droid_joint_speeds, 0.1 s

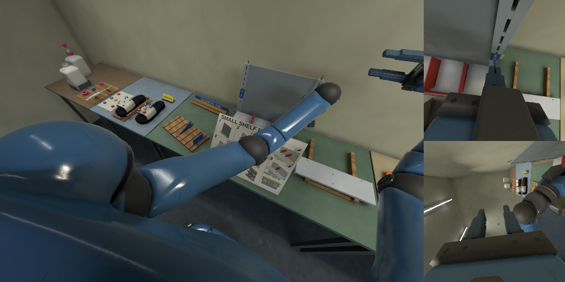R joints 18 70 61 95 -101 -143, 692 -186 567, 11 99 -7, 6 -8 -99, 40. L joints -29 66 48 -19 -78 27, 792 -105 299, 65 0 -76, 0 -100 0, 2. Torso joints 627. Base. Camera 97 35 746, 54 29 -79, 48 -88 0

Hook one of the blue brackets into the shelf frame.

[0.00, 0.00, -0.01, 0.00, 0.00, -0.01, 0.58, 0.04, 0.14, -0.39, 0.00, 0.25, 0.05, 1.00, 0.000, 0.000, 0.000, 0.00]
